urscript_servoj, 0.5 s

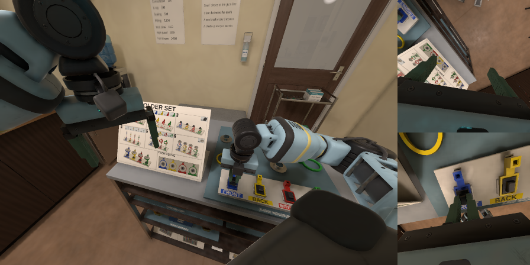R joints 81 64 -58 128 80 -99 -79, 387 -294 924, 0 0 -100, -67 -74 0, 13. L joints 123 9 -66 91 101 -115 86, 432 5 1161, 0 0 -100, 0 100 0, 110. Torso joints 432. Base. Camera 178 -39 1358, 72 -37 -59, -45 -89 0
servoj([1.4070, 1.1186, -1.0167, 2.2345, 1.3940, -1.7328, -1.3708]) # right
rq_move(225) # right
servoj([2.1532, 0.1594, -1.1500, 1.5822, 1.7558, -2.0080, 1.4996]) # left
rq_move(0) # left
set_torso([0.432])
set_base([0.000, 0.000, 0.0000])

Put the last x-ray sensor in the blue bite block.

servoj([1.3915, 1.1130, -1.0302, 2.2291, 1.3693, -1.7246, -1.3716]) # right
rq_move(236) # right
